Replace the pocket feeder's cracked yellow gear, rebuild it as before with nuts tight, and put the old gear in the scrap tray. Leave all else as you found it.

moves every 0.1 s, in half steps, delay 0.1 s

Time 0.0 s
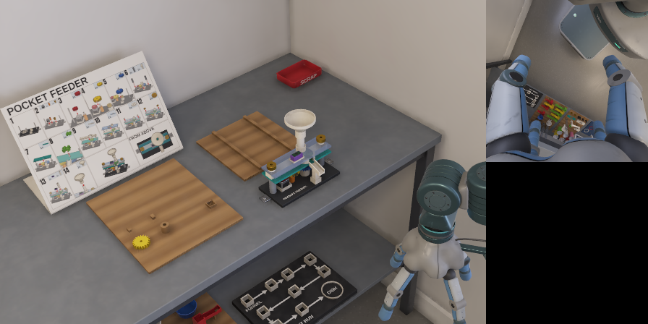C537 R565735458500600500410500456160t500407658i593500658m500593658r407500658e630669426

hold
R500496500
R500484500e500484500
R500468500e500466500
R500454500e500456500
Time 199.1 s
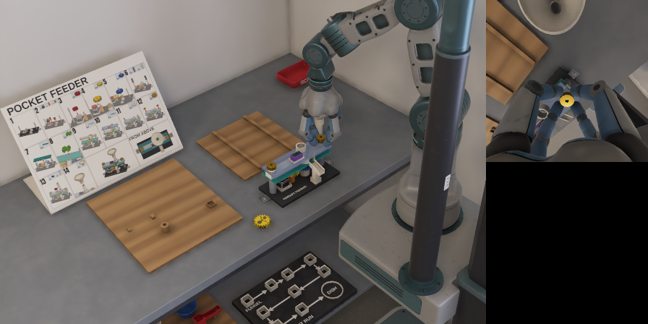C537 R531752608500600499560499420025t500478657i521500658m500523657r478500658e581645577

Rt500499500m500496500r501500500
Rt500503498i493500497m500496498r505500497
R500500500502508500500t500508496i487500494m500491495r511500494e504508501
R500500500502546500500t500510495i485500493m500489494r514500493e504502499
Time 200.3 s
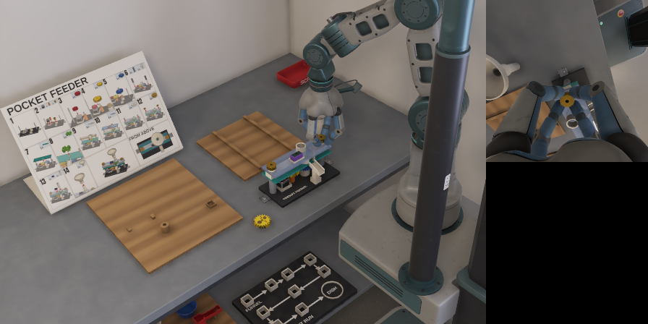C537 R531752608500600500438500422019t500481657i519500657m500519656r481500657e581645577

R500498500500614500500
R500498500500614500500
R500498500498614500500
R500498500500614502500
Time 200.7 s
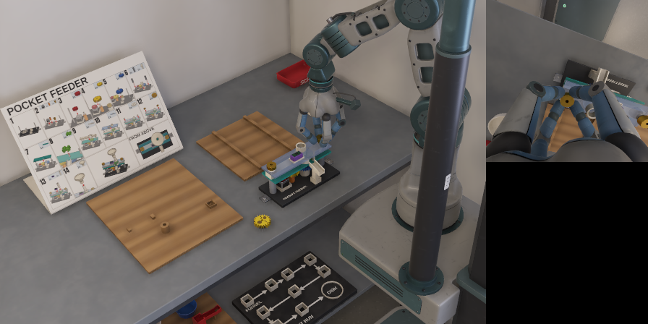C537 R531752608500600500400500493019t500481657i519500657m500519656r481500657e581645577

R500498500500612500500
R500498500500612500500
R500498500500614500500
R500498500500614500500
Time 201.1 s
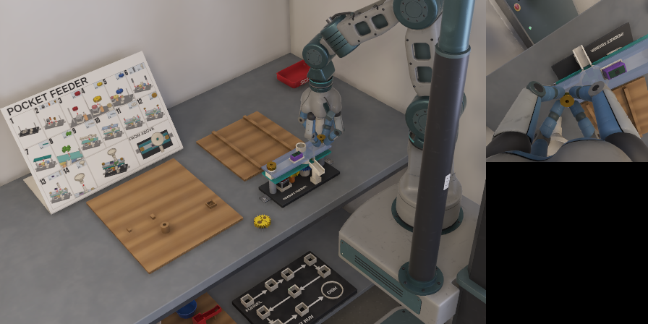C537 R531752608500600500421500561019t500481657i519500657m500519656r481500657e581644576

R500498500500614500500
R500498500500614500500
R500498500500612500500
R500498500500612500500e504502499
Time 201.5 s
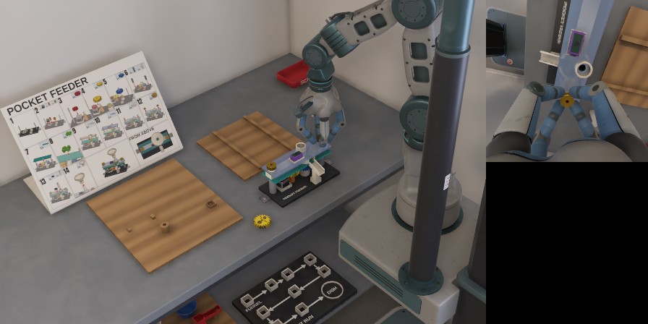C537 R531752608500600500492500600019t500481657i519500657m500519657r481500657e580644576

R500498500500614500500
R500498500500614502500
R500498500500614500500
R500498500500612500500
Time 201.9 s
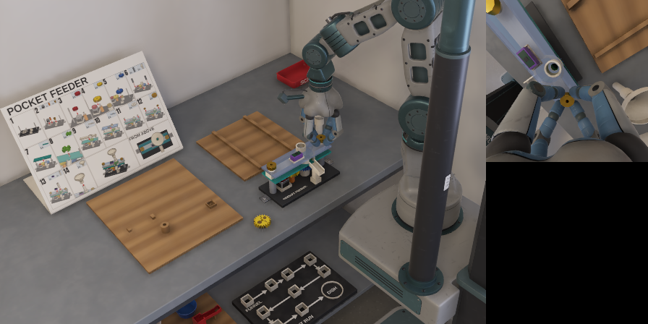C537 R531752608500600500576500565019t500481657i519500657m500519656r481500657e580644576

R500498500500612500500t500508496i486499493m500488494r514499493
R500498500502614500500t500503499i495500498m500496498r505500498
R500498500500606500500t500499500i501500500m500501500r499500500
R500498500500568500500t500497500i503500500m500503500r497500500
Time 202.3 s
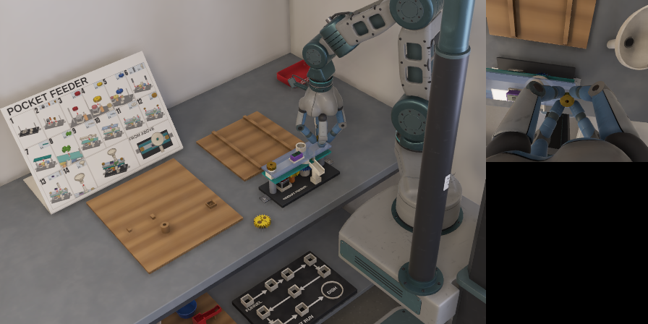C537 R531752608500600500599500488020t500481657i519500657m500520657r481500657e578643575

Rt500495500i505500500m500505500r495500500
Rt500494500i506500500m500506500r494500500
Rm500503500
Ri502500500r498500500
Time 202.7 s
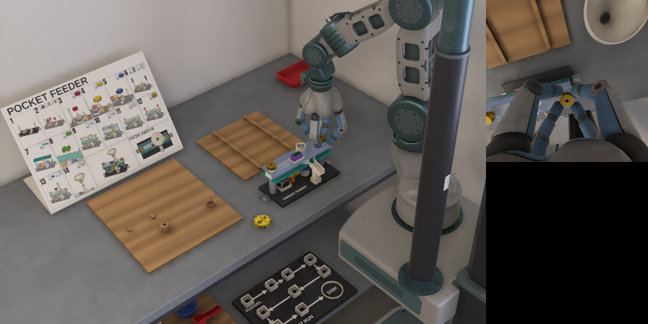C537 R531752608500600500591500459028t500477657i523500658m500524657r477500657e578643574

R500500500500476500500
R500500500500432500500m500500501
R500500500500398500500e508502511
R502500500500388500500
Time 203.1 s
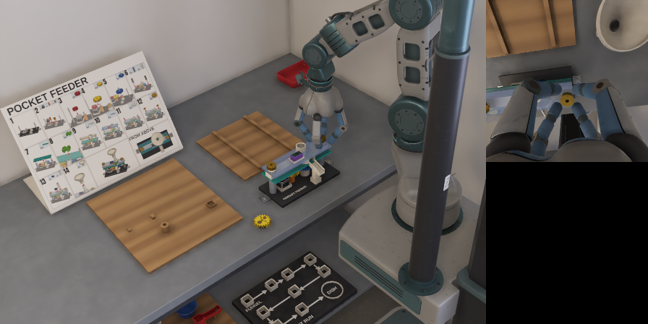C537 R531752608500600500598500481034t500473657i526500658m500526657r474500658e578643574

R502500500500386500500
R500500500500386500500
R500498500500388500500
R500498500500388500500
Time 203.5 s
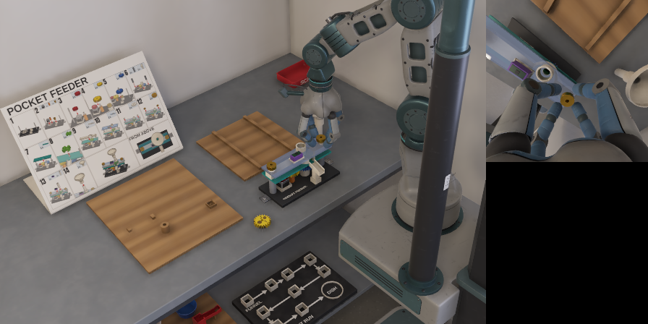C537 R531752608500600500586500551034t500473657i526500658m500526658r474500658e580644576

R500500500500386500500
R500502500500386500500
R500500500500388500500
R500500500500388500500
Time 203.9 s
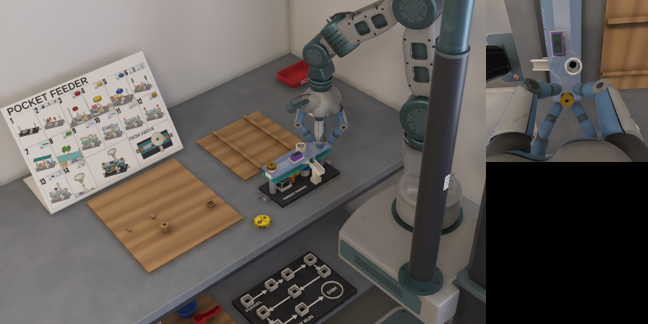C537 R531752608500600500510500600034t500473657i526500658m500526658r474500658e580644576

R500500500500386500500
R500500500500386500500
R500500500500388500500
R500500500500388500500
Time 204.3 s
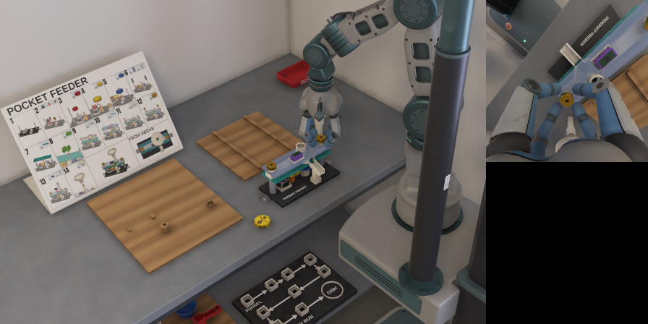C537 R531752608499600500433500574034t500473657i526500658m500526658r474500658e581644576

R500500500500386500500
R500500500500386500500
R500500500502388500500
R500498500502388500500
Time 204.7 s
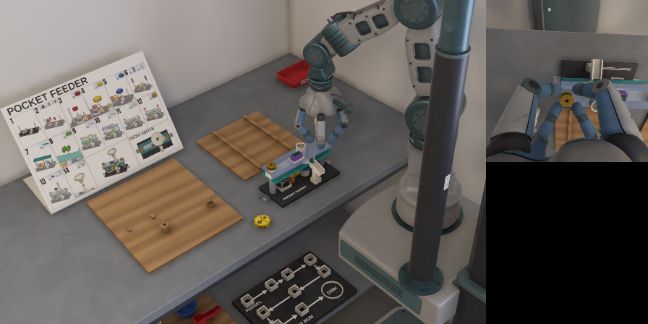C537 R531752608499600499400499500034t500473657i526500658m500526658r474500658e581644577

R500498500500386500500
R500500500500386500500
R500500500500388500500
R500500500502388500500
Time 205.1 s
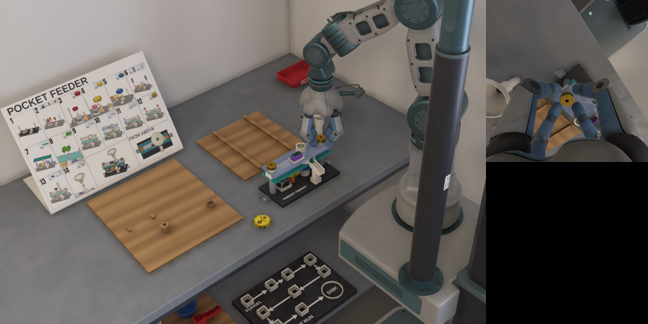C537 R531752608500600499433499426034t500473657i526500658m500526658r474500658e581645577

R500500500500386500500
R500500500500386500500
R500500500500388500500t500505500i494500500m500494500r505500500
R500500498500388500500
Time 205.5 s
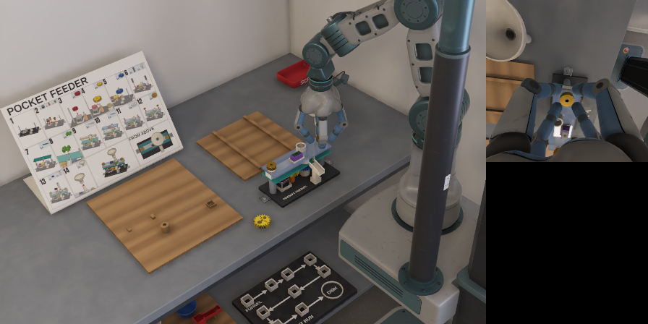C537 R531752608500600499499499400034t500473657i526500658m500526658r474500658e581645577

R500500500500412500500t500505500i494500500m500494500r505500500
R500500500500456500500t500505500i495500500m500495500r505500500
Rt500501500i497500499m500497499r503500499
Rt500506497i488500494m500488494r511500495
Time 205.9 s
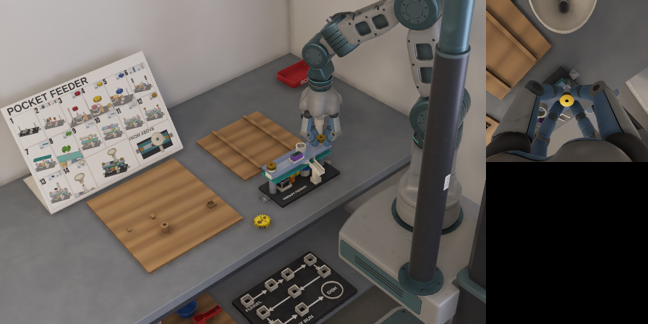C537 R531752608501600499564499423022t500479658i521500658m500520658r479500658e581645577

Rt500512493i480500488m500480488r519500489
R500500500500508502500t500514492i478500487m500478487r521500488e506506501
R500498500500546502500t500510495i482500491m500483491r517500491
R500498500500588500500m500483491
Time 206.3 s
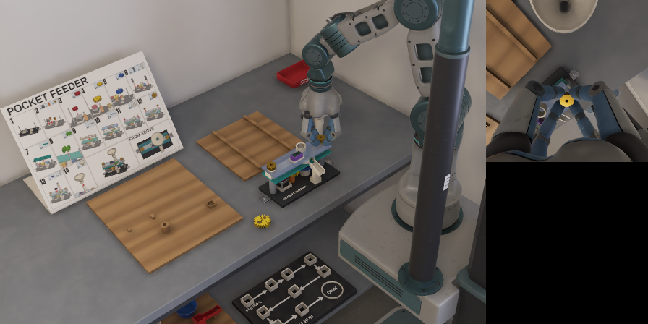C537 R531752608500600499563499422018t500481656i519500657m500518657r481500657e582645577

R498498500500608498500t500511495i482500490m500482490r518500491
R500498500500612500500t500513494i479500488m500479488r520500489
R500498500502614500500t500514492i476500486m500477486r522500487
R500498500500614500500t500515492i475500485m500475485r524500486
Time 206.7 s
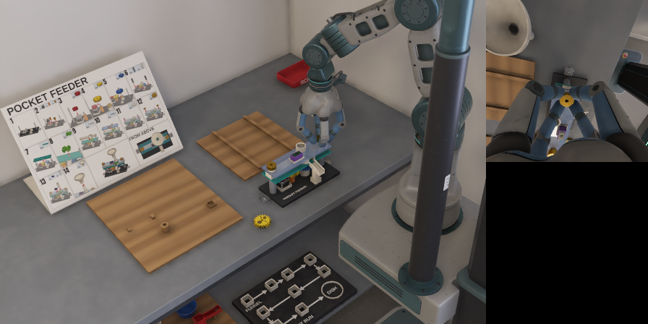C537 R531752608500600499507499400019t500481656i519500657m500518657r481500657e581645577

R500498500500614500500
R500496500500614500500
R500496500500614500500
R500496500500614500500
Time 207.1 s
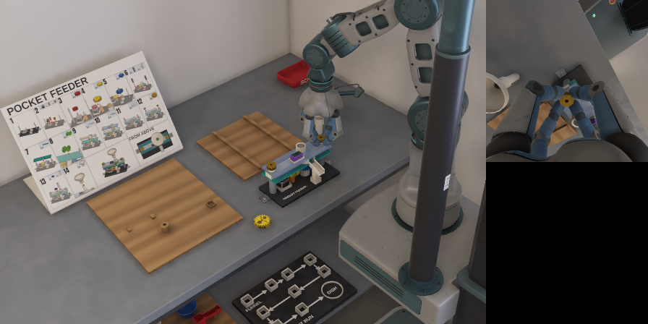C537 R531752608500600500430500428018t500481656i518500657m500518657r481500657e581645577

R500496500500612500500e504502501
R500496500500612500500
R502496500500614500500
R500496500498614500500
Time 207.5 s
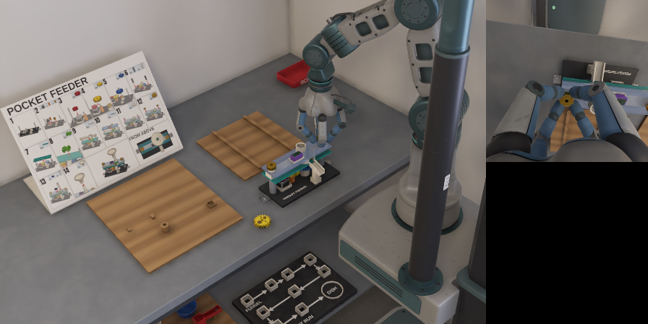C537 R531752608500600500401500513018t500481656i518500657m500518657r481500657e581645577

R502496500500614500500
R502496500500612500500
R500496498500614500500
R500496498500614500500
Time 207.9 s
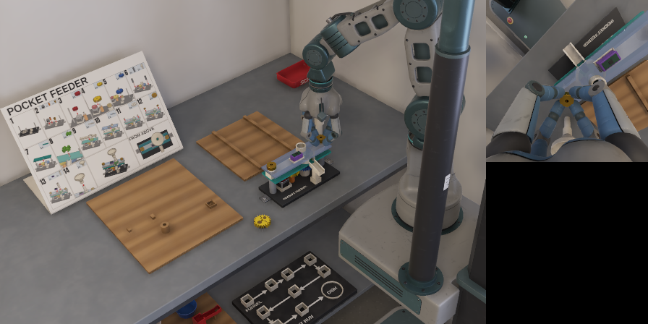C537 R531752608500600500443500582018t500481656i518500657m500518657r481500657e580644576

R500496498500614500500
R500496498500614500500
R500496498500614500500
R500496498500614500500e504500501
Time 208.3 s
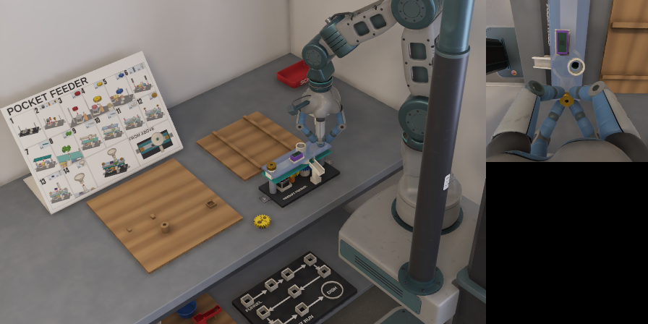C537 R531752608500600500523500597018t500481656i518500657m500518657r481500657e579644576

R500496498500614502500
R500496498500614502500
R500496498500616500500
R500496500500616500500
